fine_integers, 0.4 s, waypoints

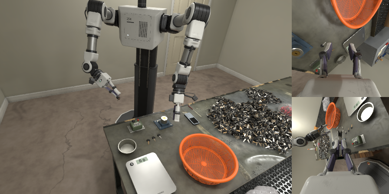R 614 79 250, 18 84 -50, 28 -54 -80, 5. L 590 418 164, 51 12 -85, 82 22 53, 49. Camera 1281 459 727, -80 -25 -54, -33 94 5
61401,7882,24974,-21110,-1993,-3628,460,58986,41848,16352,16672,21597,6099,4884

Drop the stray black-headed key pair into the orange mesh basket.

61424,7871,24966,-21098,-1985,-3646,0,56748,51981,12110,13305,24687,6584,4884
